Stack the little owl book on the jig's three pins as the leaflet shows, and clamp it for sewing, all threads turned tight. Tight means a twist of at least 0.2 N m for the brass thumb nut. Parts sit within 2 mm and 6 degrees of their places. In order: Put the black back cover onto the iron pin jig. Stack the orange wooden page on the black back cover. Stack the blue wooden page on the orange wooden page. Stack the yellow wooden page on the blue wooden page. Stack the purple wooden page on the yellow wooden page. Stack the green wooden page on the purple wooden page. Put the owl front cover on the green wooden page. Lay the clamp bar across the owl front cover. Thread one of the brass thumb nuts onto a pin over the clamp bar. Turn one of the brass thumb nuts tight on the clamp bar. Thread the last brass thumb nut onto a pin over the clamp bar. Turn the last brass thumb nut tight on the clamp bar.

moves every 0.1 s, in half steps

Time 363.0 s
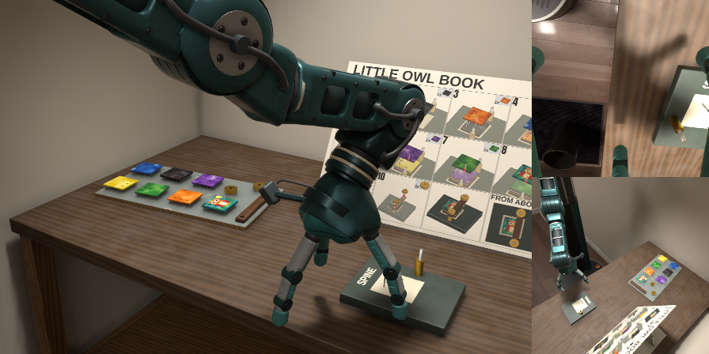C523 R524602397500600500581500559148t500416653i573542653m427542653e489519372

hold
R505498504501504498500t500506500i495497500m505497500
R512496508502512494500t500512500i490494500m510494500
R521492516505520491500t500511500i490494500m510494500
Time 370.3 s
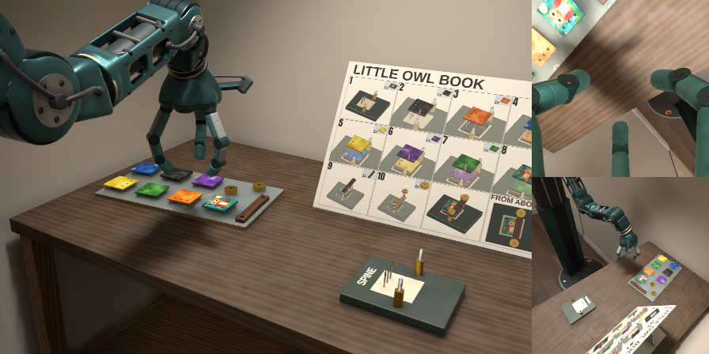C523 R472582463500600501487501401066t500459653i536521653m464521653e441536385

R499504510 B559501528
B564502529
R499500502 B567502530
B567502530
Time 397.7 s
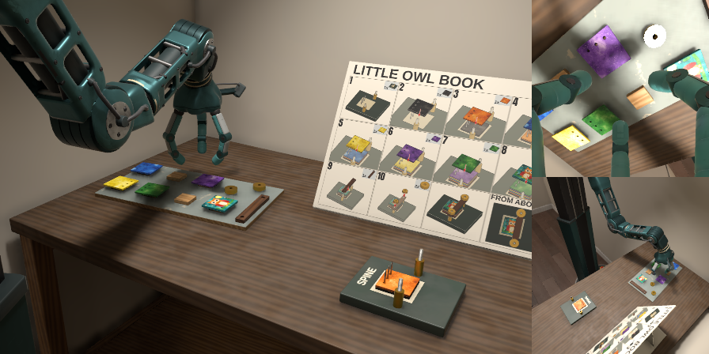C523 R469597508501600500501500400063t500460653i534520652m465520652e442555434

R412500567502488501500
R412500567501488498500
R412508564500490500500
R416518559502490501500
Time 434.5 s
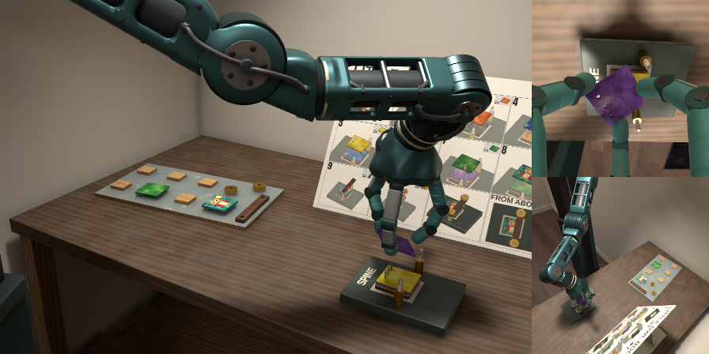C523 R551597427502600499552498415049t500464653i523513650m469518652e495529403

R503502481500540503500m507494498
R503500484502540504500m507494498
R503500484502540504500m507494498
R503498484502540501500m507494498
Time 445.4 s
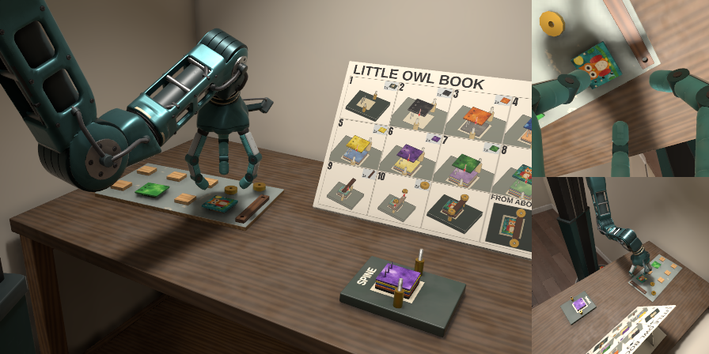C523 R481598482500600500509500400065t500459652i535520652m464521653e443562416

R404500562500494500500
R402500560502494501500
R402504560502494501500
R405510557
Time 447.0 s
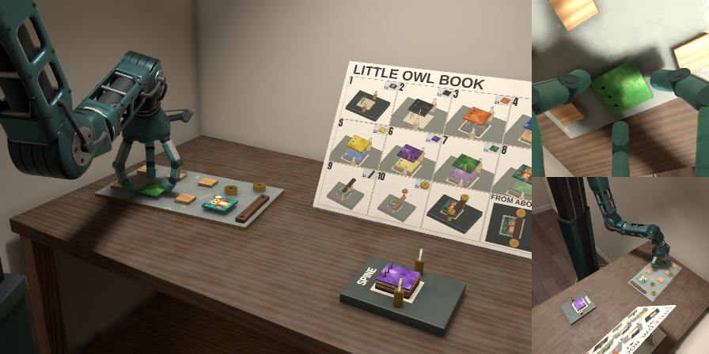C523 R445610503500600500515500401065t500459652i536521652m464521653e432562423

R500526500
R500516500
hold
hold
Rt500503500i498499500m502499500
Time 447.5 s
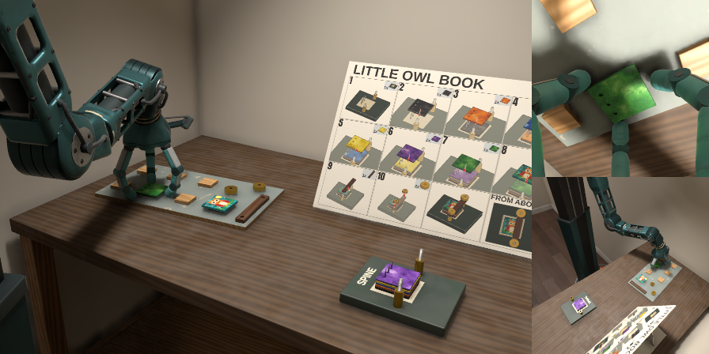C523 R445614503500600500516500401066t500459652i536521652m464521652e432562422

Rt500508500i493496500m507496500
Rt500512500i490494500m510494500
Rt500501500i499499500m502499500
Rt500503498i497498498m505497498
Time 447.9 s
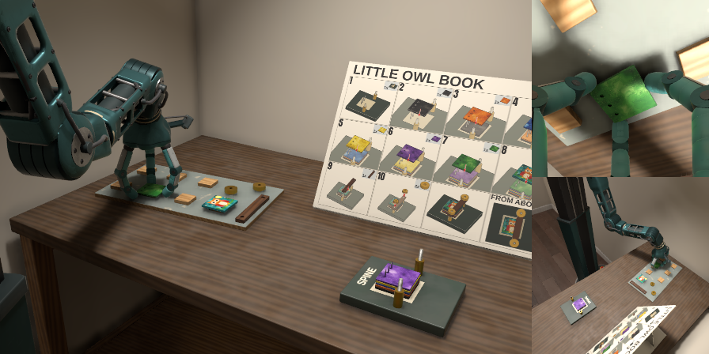C523 R445614503500600500516500401056t500464653i531518653m467519653e432562422

Rt500504498i496498498m507496497
Rt500507498i494496498m509495497
Rm508495498
Rt500507498i496498499
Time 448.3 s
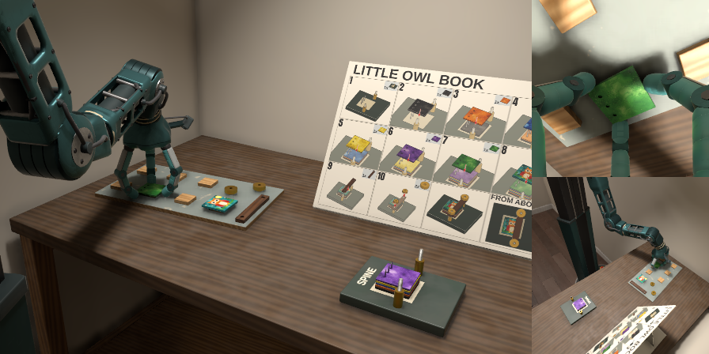C523 R445614503500600500516500401054t500464652i528516651m468518652e432562422

Ri498499500
hold
R500496500
R500474500m507494499
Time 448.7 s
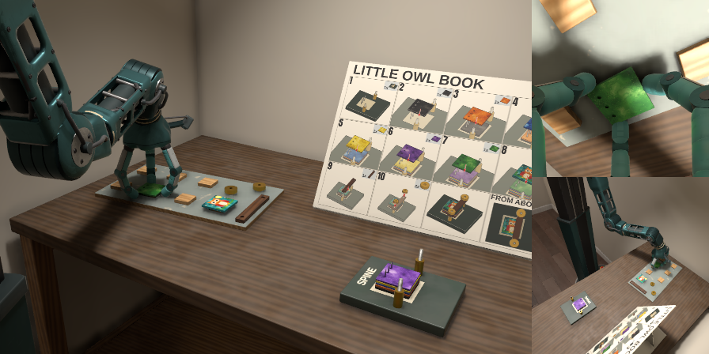C523 R445614503500600500516500401053t500464652i528516652m468518652e432562422

R507450495m507494499
R530432484500502500500m507494498
R557430468m507494498
R582448455500504500500t500506499m507494498
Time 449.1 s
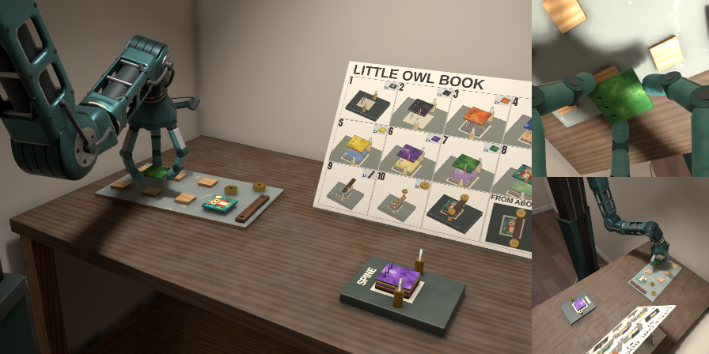C523 R451601500500600501515501401053t500464652i528516652m468518653e434562422

R596472445500504500500m507493498
R599490441497506500500m507493498
R599496438497506500500m507493498
R598500437498508499500m507493497
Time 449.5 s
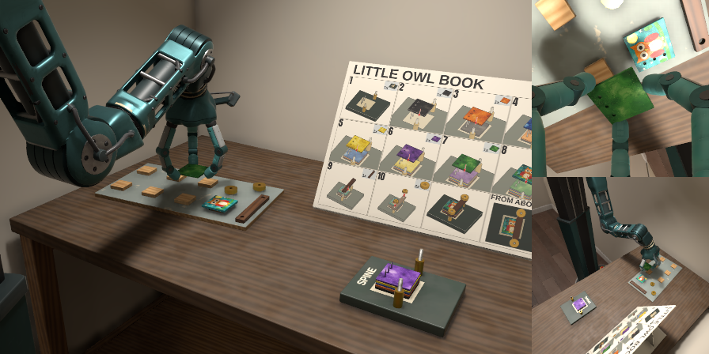C523 R471597488500600500511500401054t500464652i528516652m468518653e440562418

R596500435500508500500m507493497
R596500433500508500500i499499500m506493498
R596500433498508499500m506493498
R595500431498506499500m506493498
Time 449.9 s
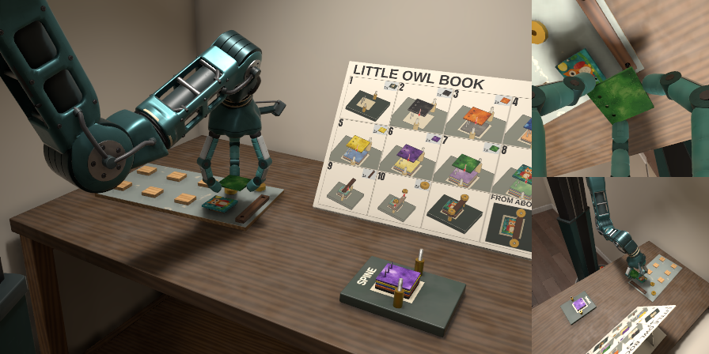C523 R491598475500600501506501400054t500464652i529517652m468518652e447562414

R593500430498506499500m506492498
R593500427500506500500m506492498
R590500427500506500500m506492498
R590500425500506500500m506493498
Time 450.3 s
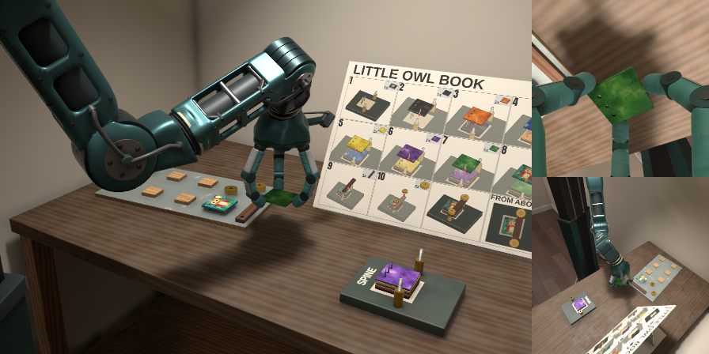C523 R511598460499600501501501400054t500464652i529517652m468518652e456559411

R588500423500506500500i499499500m506493498
R587500422m506493498
R585498421499504502500m506493498
R584498419500504503500m506493498
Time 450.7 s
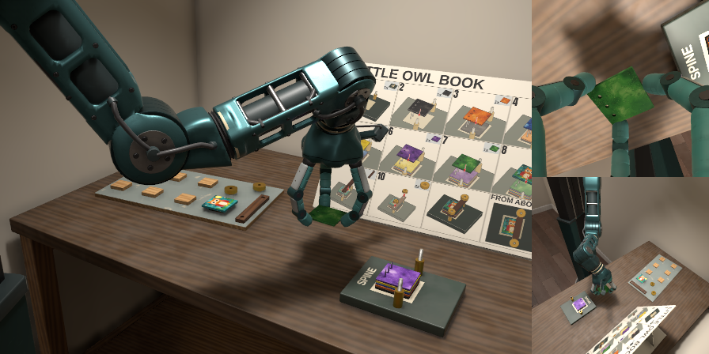C523 R527598446499600501499501400054t500464652i529517652m468518652e468554407

R584500416m506493498
R579500415m506493498
R574500418500500500500m506493498
R559508435m506493498
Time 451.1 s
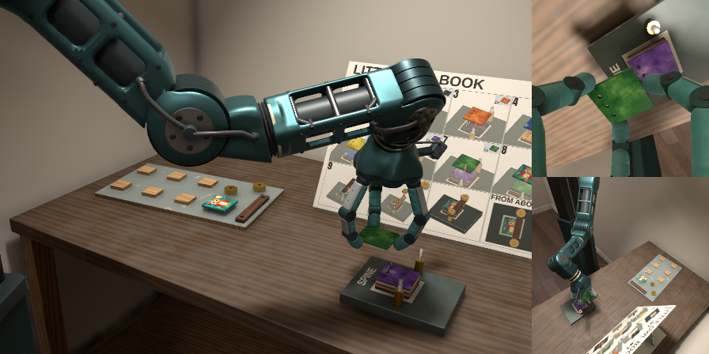C523 R546598427497600502497502400054t500464652i529517652m468518652e482545400

R541520456m506493498
R520532477m506493498
R507534492m506493498
R500522500i499498500m506493498
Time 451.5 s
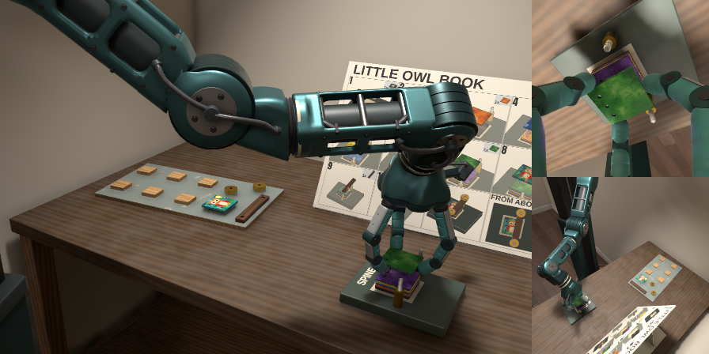C523 R551603420497600502497501400054t500464652i529517652m468518652e487540397

R499508502i499498500m506493498
Ri499498499m506493498
Ri499498499m506493498
Ri500498499m506493498
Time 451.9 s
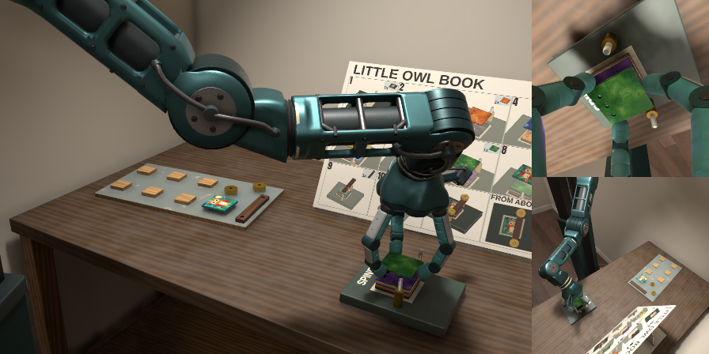C523 R551604421497600501497501400054t500464652i528516652m468518652e487540397

R499500502498498496500i500498500m506493498
R497500503498498493500i500498500m506493498
R497502503497498495500i500498500m506493498
Ri499498500m506493498
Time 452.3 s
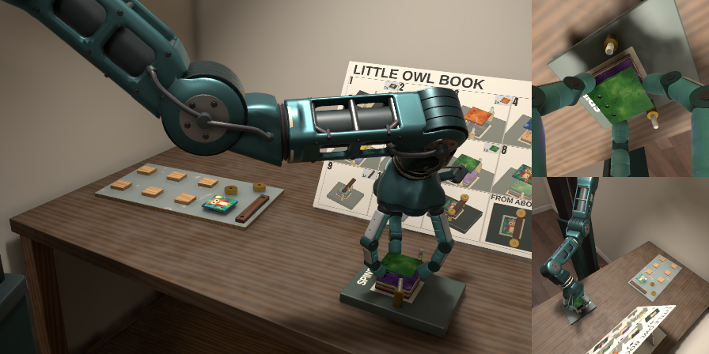C523 R551605421500600500498500400054t500464652i529517652m468518652e485542398

R500504500i499498500m506493498
Ri499498500m506493498
R501504498i500498499m506493498
R500504500i500498499m506493498
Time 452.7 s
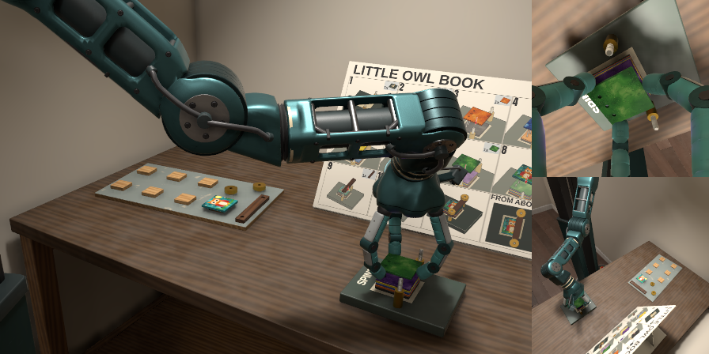C523 R551605421501600500498500400054t500464652i529517652m468518652e485542398

R500504500i500498499m506493498
R499504502i500498500m506493498
R500506500i500498500m506493498
R500508500i500498500m506493498
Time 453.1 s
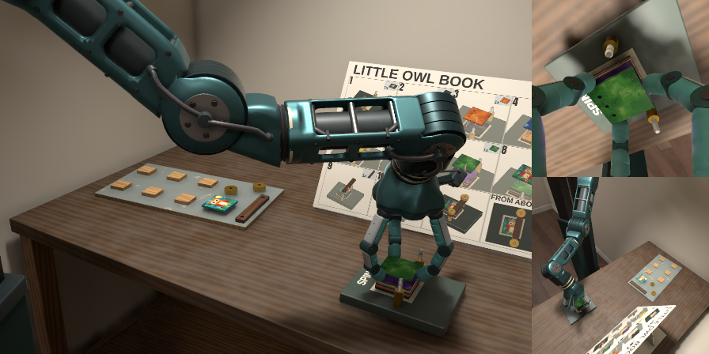C523 R551606421501600500498500400054t500464652i529517652m468518652e485542398

R500508500i500498500m506493498
R500508500i500498500m506493498
R500508500i500498500m506493498
R500508500i500498500m506493498
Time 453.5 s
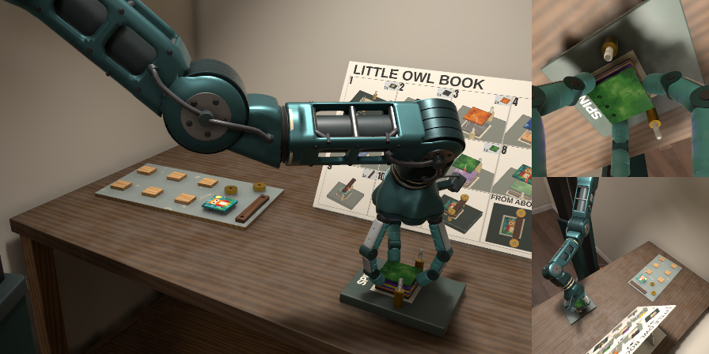C523 R551608421500600500498500400054t500464652i529517652m468518652e485542398

Ri500498500m506493498
Ri500498500m506493498
Ri500498500m506493498
Ri500498500m506493498
Rt500505499i500498500m505495499
Rt500502500i500499500m502498500
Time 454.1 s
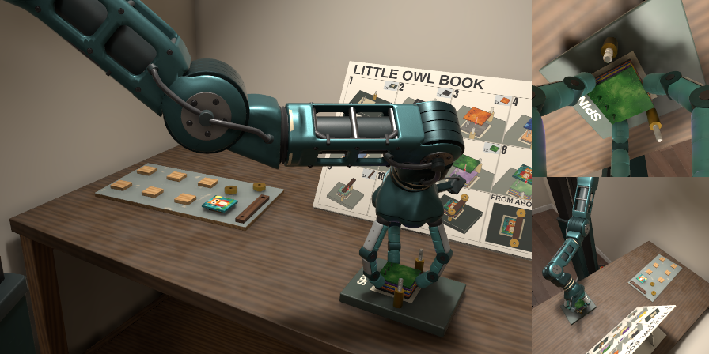C523 R551609421501600500498500400054t500464652i529517652m468518652e486541398

Rt500499500i501500500m499500500
Rt500499500i501501500
Rt500498500i502501500m499501500
Rt500498500i503502500m498501500
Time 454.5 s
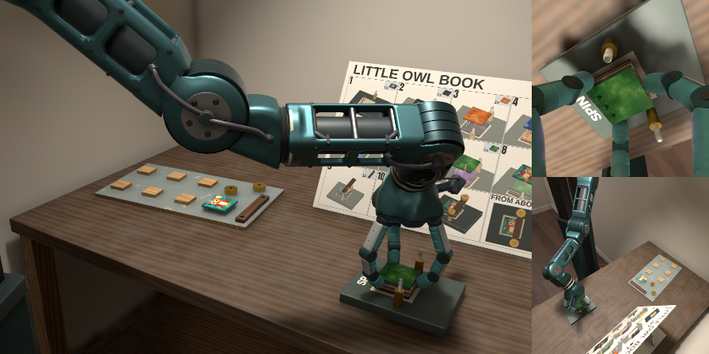C523 R551609421501600500498500400057t500462653i530517652m467519653e486542398

Rt500496500i504502500m496502500
hold
R500500500t500498500i503502500m499501500
hold
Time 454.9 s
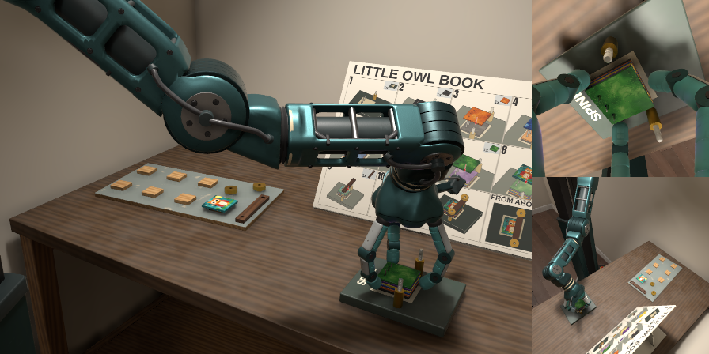C523 R551609421500600500498500400065t500458653i534520652m464521653e486542398

R500496500i502501500
R500476500
R497456503
R483446520500492500500
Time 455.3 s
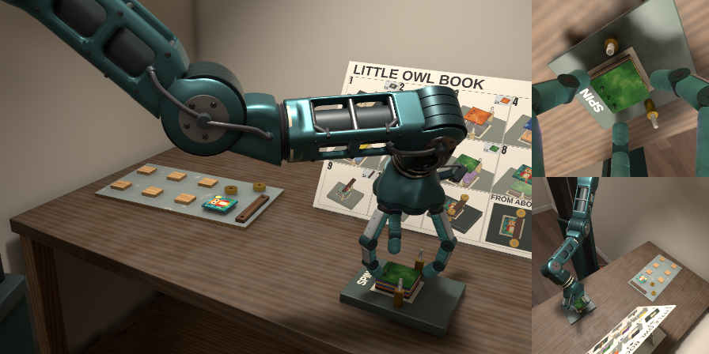C523 R551603421501600500499500400066t500458653i535520652m464521653e485542398

R463450542500484500500
R445470566500476500500
R432490581502470501500
R425500586500466503500
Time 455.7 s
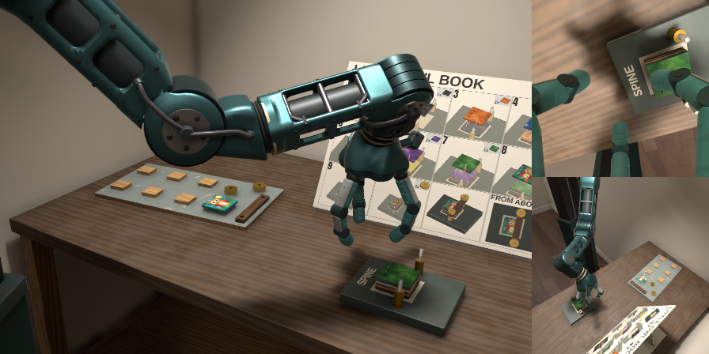C523 R539598435501600500517500401066t500458653i536521652m464521653e478548403

R423500585499464502500
R422500583499462502500
R419500581502462501500
R419500581502462501500
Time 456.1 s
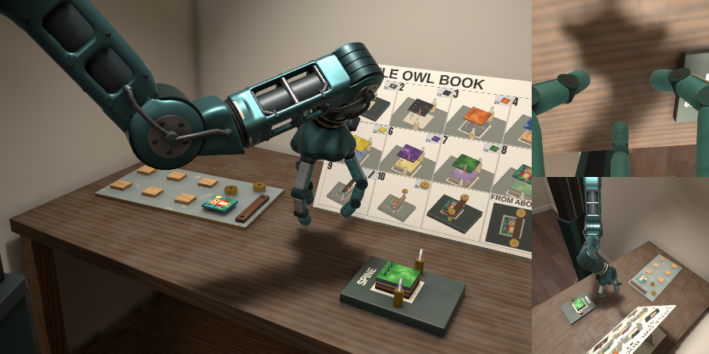C523 R522598452501600500543500410066t500458653i536521652m464521653e470552411

R417500579502462501500
R417500576500462503500
R416500575499462502500
R417500574500462500500
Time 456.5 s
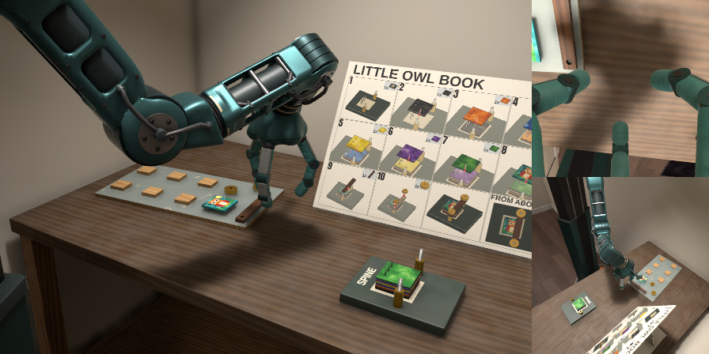C523 R505598468500600499566499425066t500458653i536521652m464521653e464554418

R416502572502460501500
R415508569502462501500
R419514565502464501500
R431526554502468501500
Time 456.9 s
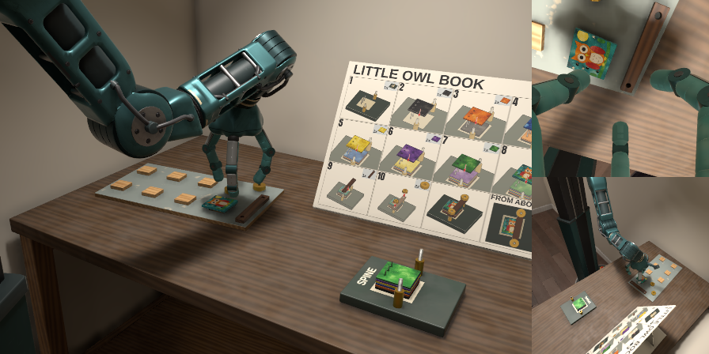C523 R488600482500600500584500445066t500458653i536521652m464521653e457554425

R448536542500476500500
R466538526500486500500
R484534512502492501500
R495520503
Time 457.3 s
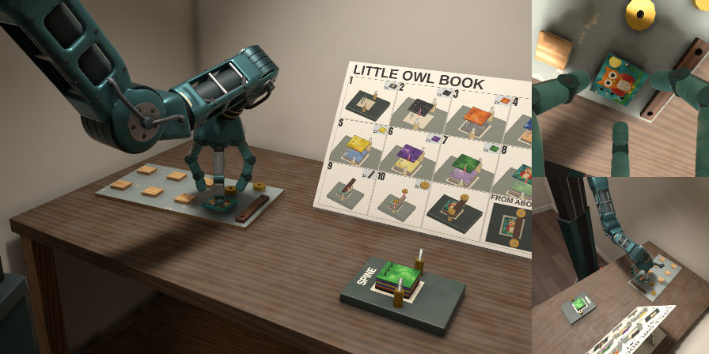C523 R481607487500600500589500454066t500458653i536521652m464521653e454554428

hold
R500500500
hold
R500502500
R502514501
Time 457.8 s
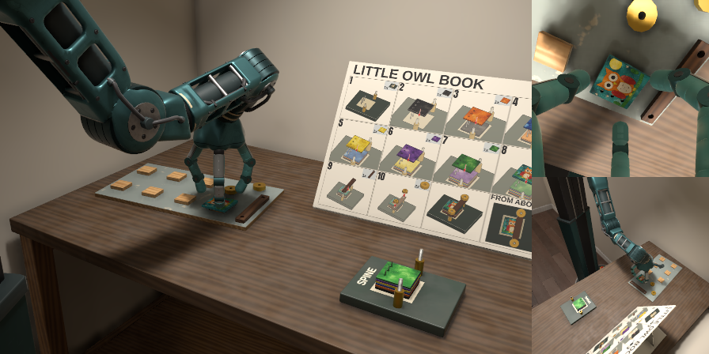C523 R481608487500600500589500454066t500458653i536521652m464521653e454554428

R502526501
R502530501
R500526500
R500516500
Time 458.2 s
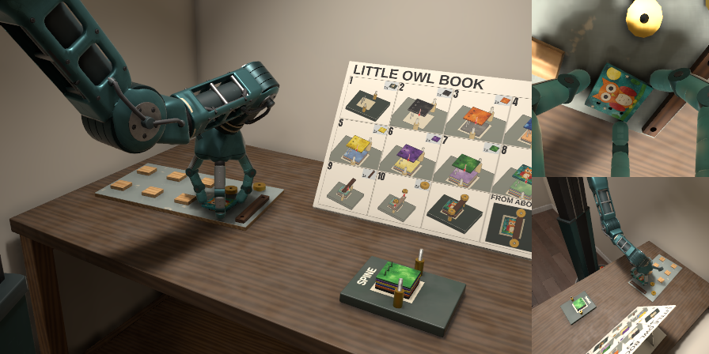C523 R481614487500600500589500454066t500458653i536521652m464521653e454554429

hold
hold
Rt500503500i498499500m503498500
Rt500509500i493496500m507496500
Rt500513500i490494500m511494500
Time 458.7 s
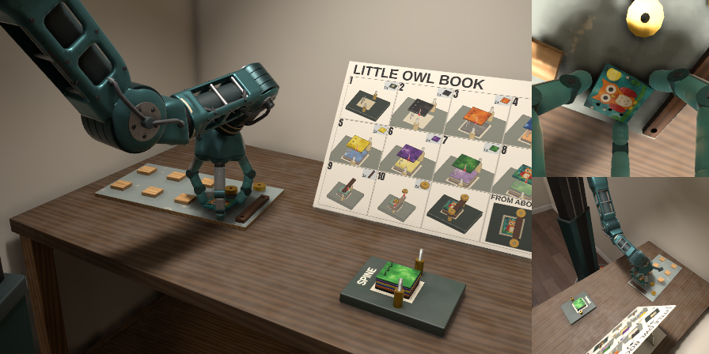C523 R481614487500600500589500454064t500460653i535520652m465520653e454554429

Rt500502499i498499499m503498499
Rt500501499i494497498m506497498
Rt500501498i493496497m508496497
Ri494496498m507496498
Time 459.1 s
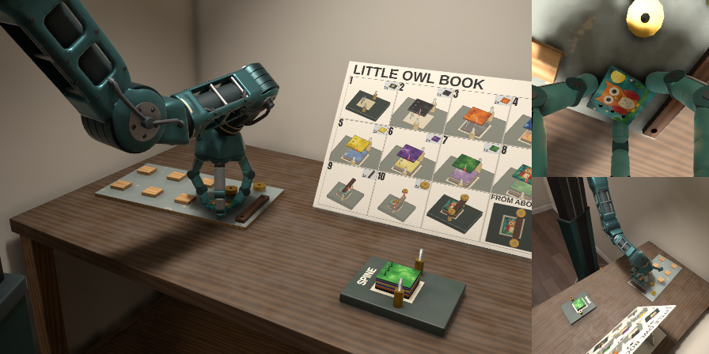C523 R481614487500600500589500454054t500467652i532518652m468518652e454554429

hold
hold
R500476500
R505452497500504500500
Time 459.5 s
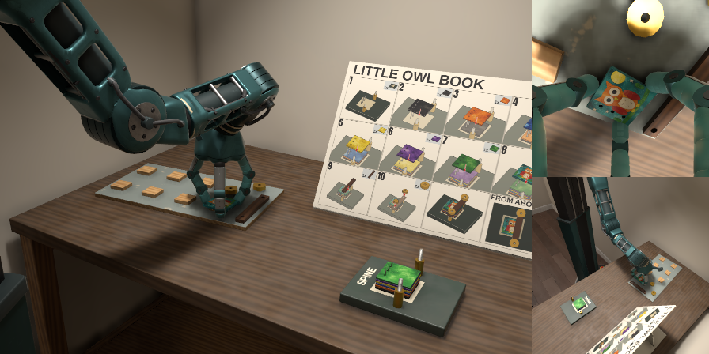C523 R481612487500600500589500454054t500468651i532518652m468518652e454554428

R523434483500514500500
R543434466499528502500
R555448455499536502500
R561468452500538500500
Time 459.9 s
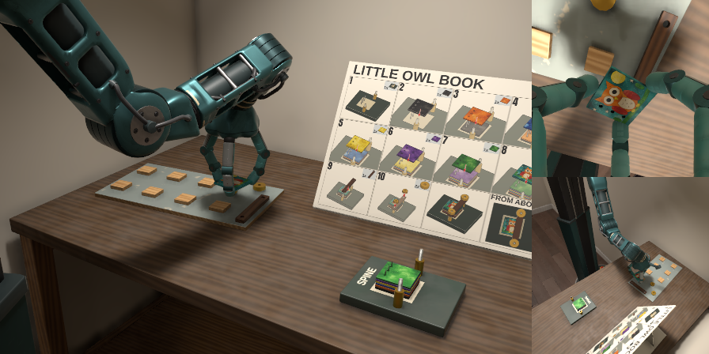C523 R489599481500600500580501440054t500468651i532518652m468518652e457554425

R559486451498538499500
R559494451498538499500
R559500451500540500500
R559500451500540500500
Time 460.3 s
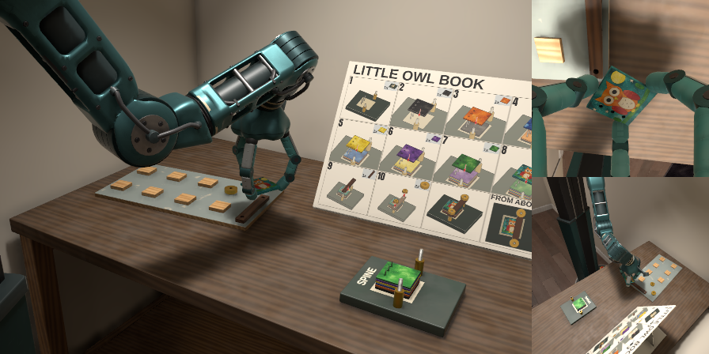C523 R502598471500600500560501420054t500468651i532518652m468518652e460555419

R559500448500538500500
R557500447498538499500
R557500447498540499500
R557500447498540499500
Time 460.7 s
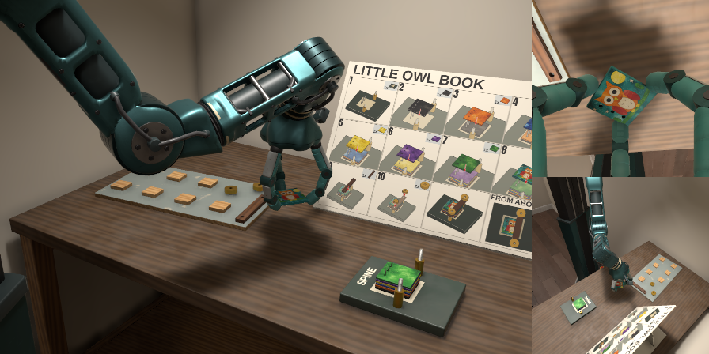C523 R512598462500600500539500408054t500468651i532518652m468518652e463555414

R559500445500538500500
R558500442500538500500
R558500442498538499500i493497498m507497498
R557500441498540499500m507497498
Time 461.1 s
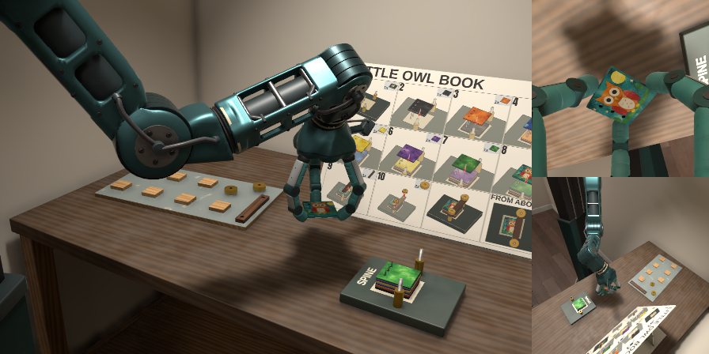C523 R525598450499600500511500401054t500468651i532518652m468518652e467554409

R555500440498540499500m507497498
R555500440500538497500m507497498
R557500438500538497500m507497498
R557498435500538500500m507497498
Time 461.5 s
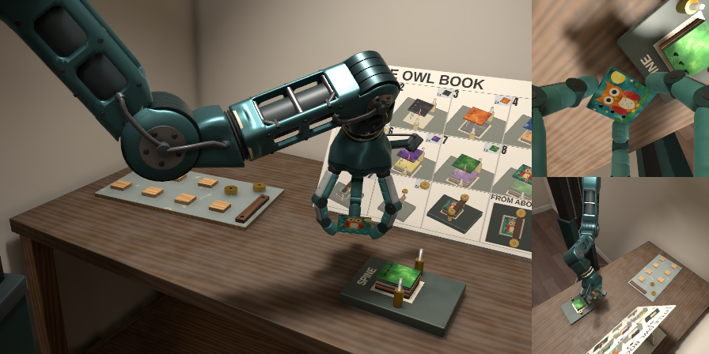C523 R538598436500600500480500402054t500468651i531518652m468518652e471553404

R555498434500538500500m507497498
R552500437498536499500m507497498
R543510447500530497500i493497498m507497498
R531522461500522497500i493497498m507497498
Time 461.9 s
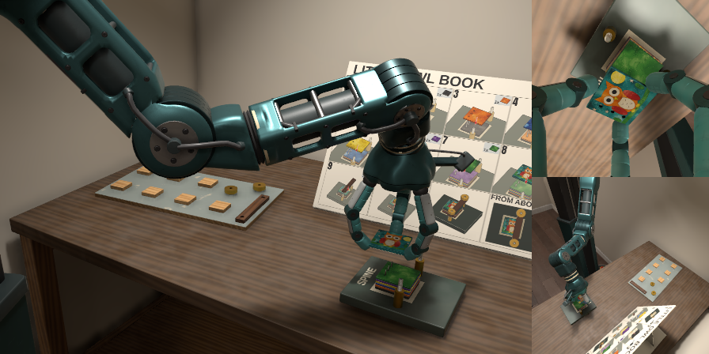C523 R549598424500600500456500410054t500468651i531518652m468518652e476550400

R517532480498512499500i493497498m507497498
R505534494i493497498m507497498
R499522502i493497498m507497498
R499508502i493497498m507497498
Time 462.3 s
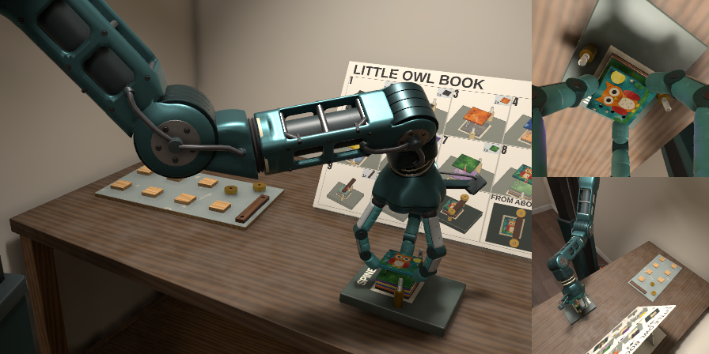C523 R551604421500600500451500413054t500468651i531518652m468518652e477549399

Ri493497498m507497498
Ri493497498m507497498
Ri493497498m507497498
R500502500500502500500i493497498m507497498
R502504501i493497498m507497498
Ri493497498m507497498
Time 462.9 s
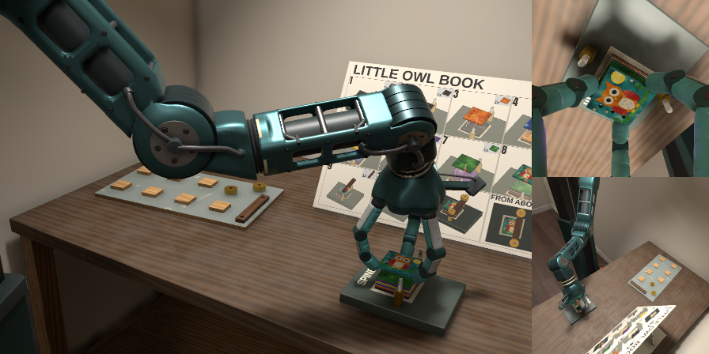C523 R551605421500600500450500413054t500468651i531518652m468518652e477549399

R500502500i493497498m507497498
R501502498i493497498m507497498
R500504500i493497498m507497498
R500504500i493497498m507497498
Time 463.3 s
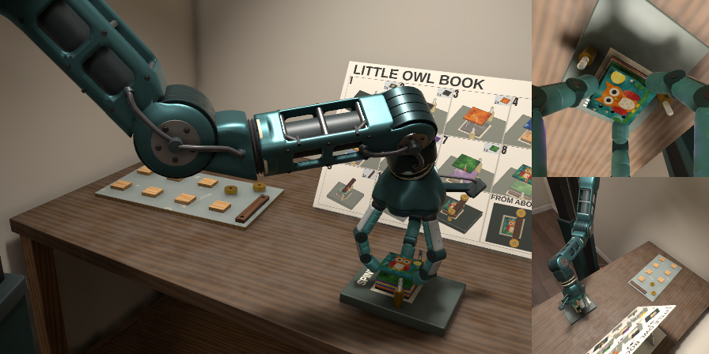C523 R551606421500600500450500413054t500468651i531518652m468518652e477549399

R500506500i493497499m507497499
R500506500i493497499m507497499
R500508500i493497498m507497498
R498510499i493497498m507497498
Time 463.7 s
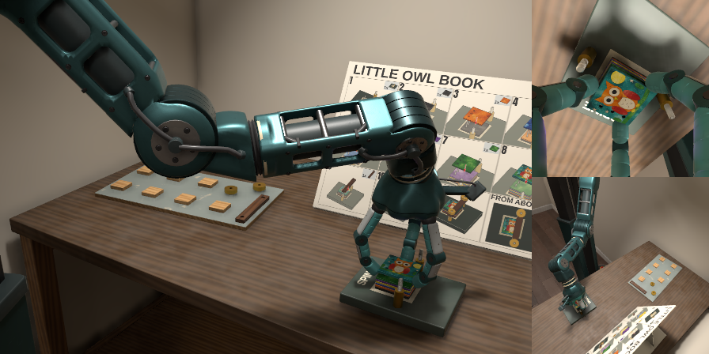C523 R551607421500600499450500413054t500468651i531518652m468518652e477549399

R500508500i493497498m507497498
R500504500i493497498m507497498
Ri493497498m507497498
Ri493498498m507497498
Ri493498498m507497498
Rt500501500i495498499m505498499
Rt500501500i498499500m502499500
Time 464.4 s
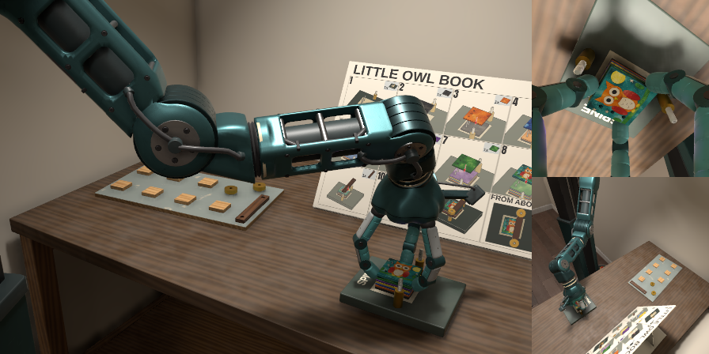C523 R551608421500600500450500413054t500468651i532518652m468518652e477549399

Rt500499500i501500500m499500500
Rt500498500m499501500
Rt500497500i501501500m498501500
Ri501501500
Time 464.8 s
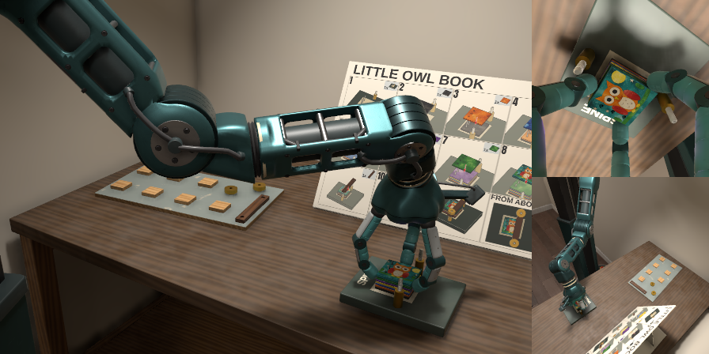C523 R551608421500600500450500413058t500466651i533519652m466519652e477549399

hold
Rt500499500
R500496500t500497500
R500480500t500497501
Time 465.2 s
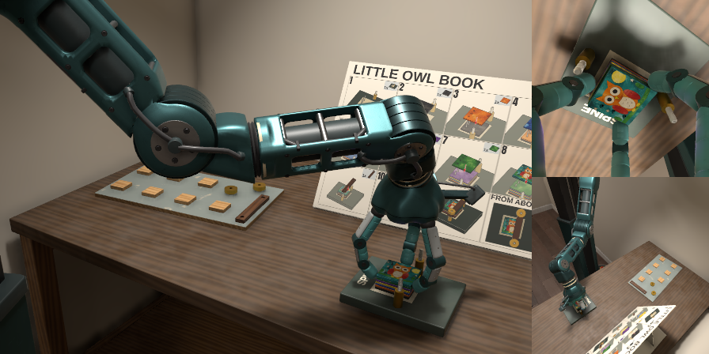C523 R551608421500600500450500413060t500463651i534519652m466520652e477549399

R500462500t500497501
R500452500
R500454500
R500470500
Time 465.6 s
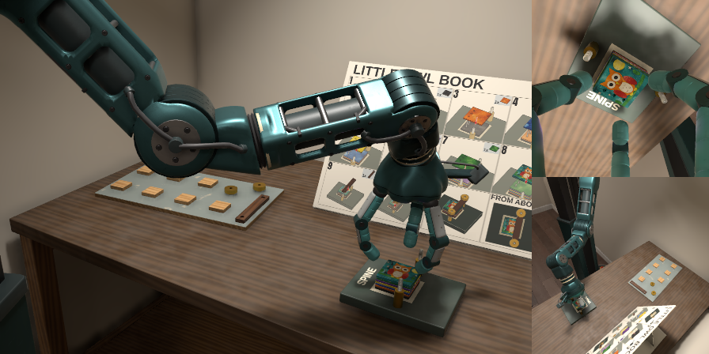C523 R551600421501600500450500413062t500461652i534519652m466520652e477549399

hold
hold
hold
Rt500497501i503502501m498501501
Rt500487503i512507503m489507503
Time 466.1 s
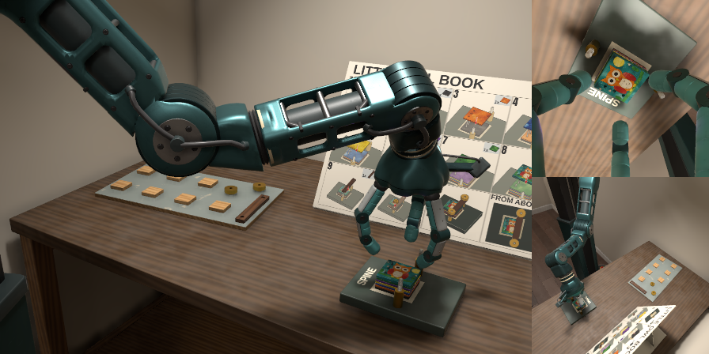C523 R551598421500600500450500413063t500460653i534520652m465520652e477549399

Rt500472503i525515503m475514503
Rt500466500i532519500m467519500
Rt500472498i527516497m473516497
Rt500482497
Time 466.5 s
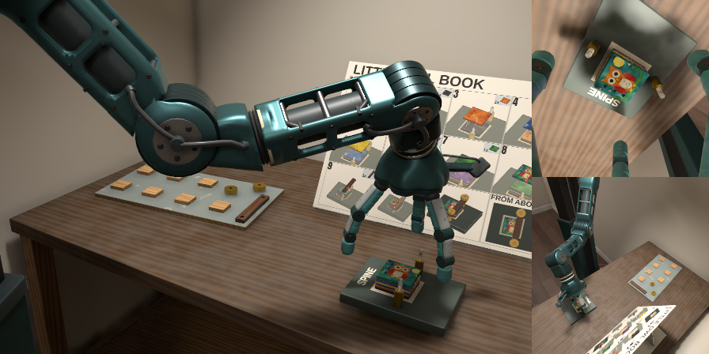C523 R551598421500600500450500413143t500421654i570540654m431540654e477549399

Rt500490498
hold
Rt500499500
R495500506500496500500t500512500i495497500m504497500
